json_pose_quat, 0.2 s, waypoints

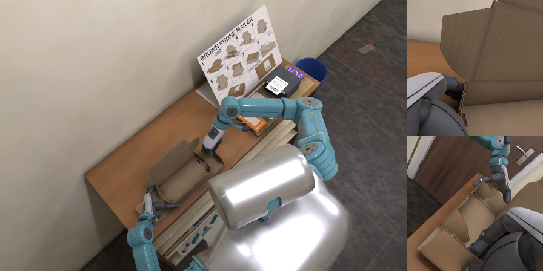R 408 -156 67, 0 4 -100, 5 100 4, 0, tips 15 39 123, 21 52 125, 3 52 125. L 412 93 29, -11 -82 -57, -99 4 13, 96, tips 15 15 121, 22 -112 119, 6 -113 122. Base. Camera -9 198 1223, 38 -29 -88, -69 -72 -6
{"right": {"position": [0.408, -0.156, 0.067], "rotation": [0.002, 0.023, 1.000, 0.018], "gripper": 0.000, "thumb": [0.015, 0.039, 0.123], "index": [0.021, 0.052, 0.125], "middle": [0.003, 0.052, 0.125]}, "left": {"position": [0.412, 0.093, 0.029], "rotation": [0.372, 0.635, -0.617, 0.278], "gripper": 0.096, "thumb": [0.015, 0.015, 0.121], "index": [0.022, -0.112, 0.119], "middle": [0.006, -0.113, 0.122]}, "base": [0.000, 0.000, 0.000]}

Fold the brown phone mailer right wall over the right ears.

{"right": {"position": [0.408, -0.147, 0.073], "rotation": [0.002, 0.023, 0.999, -0.024], "gripper": 0.001, "thumb": [0.017, 0.053, 0.118], "index": [0.020, 0.043, 0.121], "middle": [0.004, 0.045, 0.122]}, "left": {"position": [0.411, 0.092, 0.026], "rotation": [0.375, 0.636, -0.617, 0.273], "thumb": [0.013, 0.007, 0.123], "index": [0.021, -0.106, 0.121], "middle": [0.005, -0.102, 0.125]}}
